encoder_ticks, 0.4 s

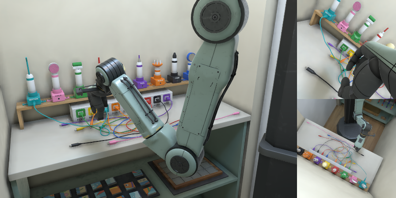R joints -8 5 135 -28 -100 24, 543 -23 128, 14 -9 -99, 84 -52 16, 10, tips 22 36 129, 24 77 131, 8 52 90, -13 48 80. Torso joints 664. Base. Camera -130 632 533, 52 -78 -35, -84 -55 -2
1957,2105,3587,1727,908,2324,10,22,36,129,24,77,131,8,52,90,-13,48,80,664,0,0,2048

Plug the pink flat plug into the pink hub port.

2089,1965,3616,1885,1047,2316,10,22,36,128,24,77,131,8,52,89,-13,48,80,664,0,0,2048
